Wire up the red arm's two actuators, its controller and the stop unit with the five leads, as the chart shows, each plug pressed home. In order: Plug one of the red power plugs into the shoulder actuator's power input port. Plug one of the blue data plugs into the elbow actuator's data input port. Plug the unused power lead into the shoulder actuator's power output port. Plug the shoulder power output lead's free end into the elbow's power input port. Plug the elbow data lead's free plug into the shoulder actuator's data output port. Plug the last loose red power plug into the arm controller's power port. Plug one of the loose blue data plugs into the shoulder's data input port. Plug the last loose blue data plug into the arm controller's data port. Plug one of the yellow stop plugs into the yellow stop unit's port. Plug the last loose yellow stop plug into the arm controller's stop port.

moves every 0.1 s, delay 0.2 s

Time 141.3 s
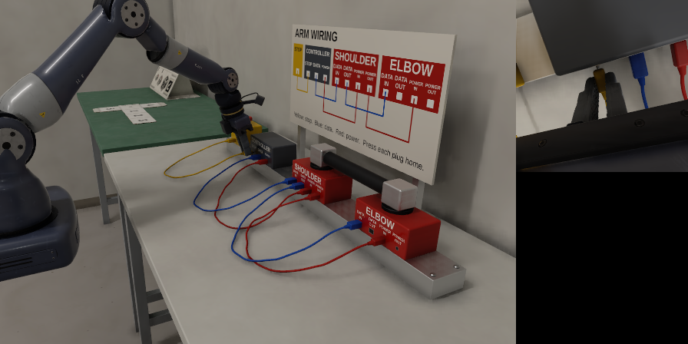C521 R492605560527595513543500410012e426505500

hold
hold
R502499500
R499499498
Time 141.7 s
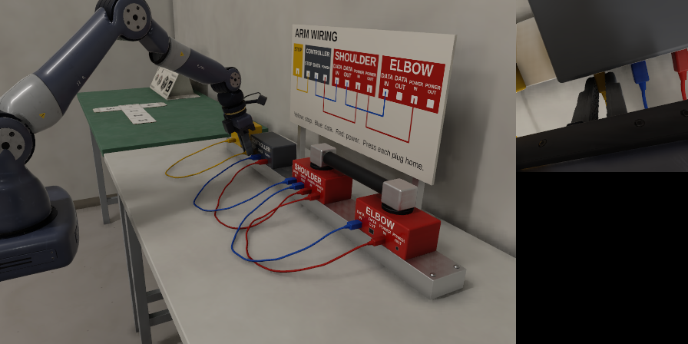C521 R493605560527596513543500410012e427506500

R498499498
hold
hold
R499499497500500500517
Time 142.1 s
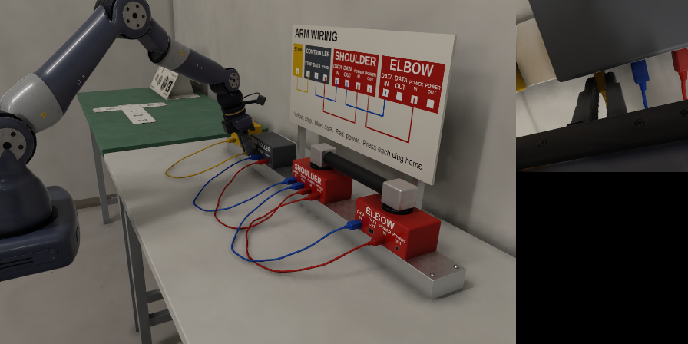C521 R493605560528595513543500410012e426505500

hold
hold
hold
R498495499
R497489498
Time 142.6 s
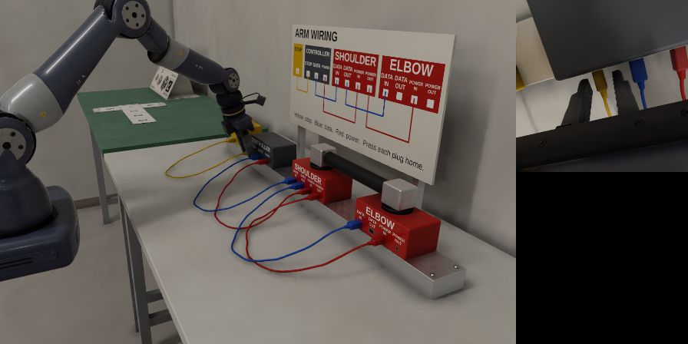C521 R493605560528595513543500410029e426504500

R493479495
R487467490
R479462482
R472465474
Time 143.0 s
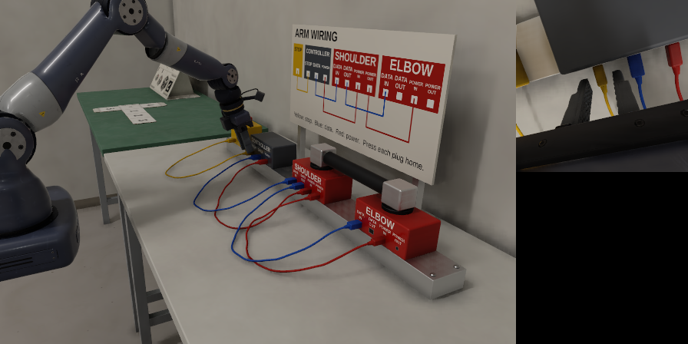C521 R490599558528595513543500410029e422498496

R468470468
R467475465
R469480467
R474484472
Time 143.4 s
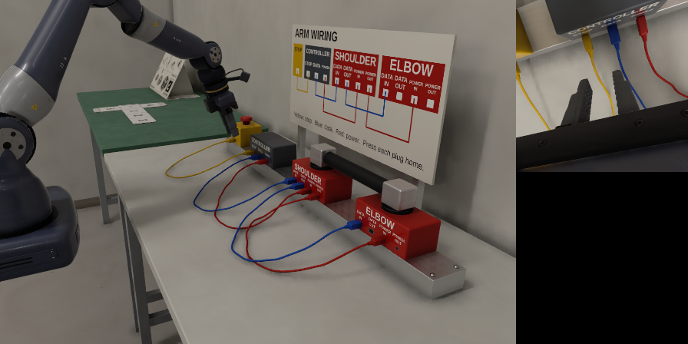C521 R478584547528595514543500410029e410483484

R481488479
R487492486
R493496492
hold
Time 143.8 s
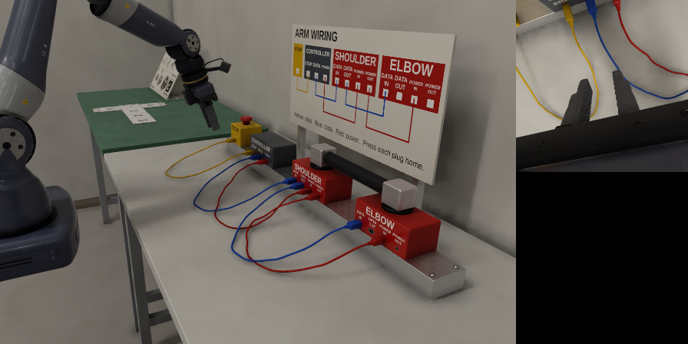C521 R468578537528595514543500410029e402477476

hold
hold
hold
hold
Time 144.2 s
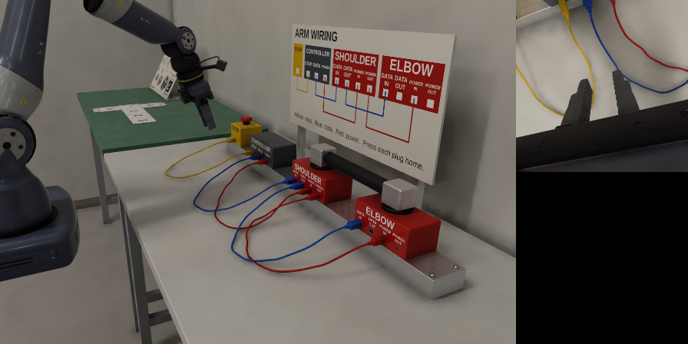C521 R467577536528595513543500410029e402476475

hold
hold
hold
hold
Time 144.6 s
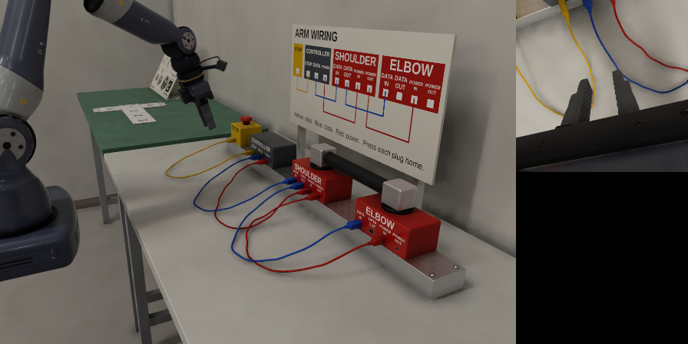C521 R467577536528595513543500410029e402476475

hold
hold
hold
hold
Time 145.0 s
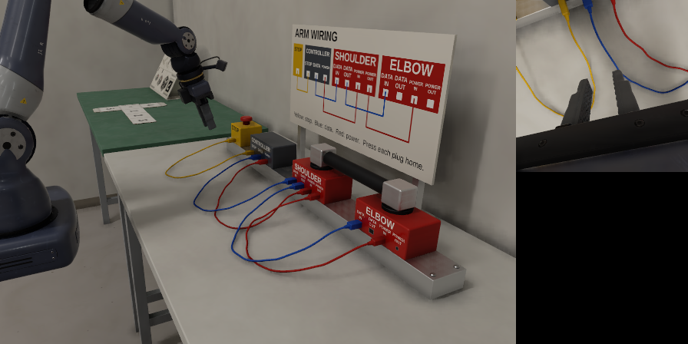C521 R467577536528595513543500410029e402476475

done
